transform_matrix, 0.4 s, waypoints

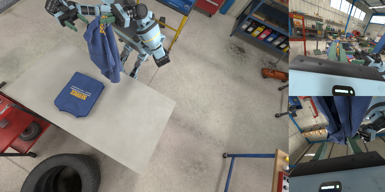R 552 35 1469, 7 99 9, -100 6 1, 63. L 513 146 1544, 92 -38 8, -38 -92 1, 7. Base. Camera 908 580 2043, -39 -11 -91, -57 80 15
right matrix: -0.005 -0.998 0.065 0.552 0.087 0.065 0.994 0.035 -0.996 0.011 0.087 1.469; gripper: 0.063
left matrix: -0.076 -0.380 0.922 0.513 0.037 -0.925 -0.379 0.146 0.996 0.005 0.085 1.544; gripper: 0.007
base: 0.000 0.000 0.000

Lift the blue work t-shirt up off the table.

right matrix: -0.005 -0.998 0.066 0.552 0.088 0.065 0.994 0.047 -0.996 0.011 0.087 1.469
left matrix: -0.077 -0.381 0.922 0.505 0.037 -0.925 -0.379 0.137 0.996 0.005 0.085 1.545; gripper: 0.008
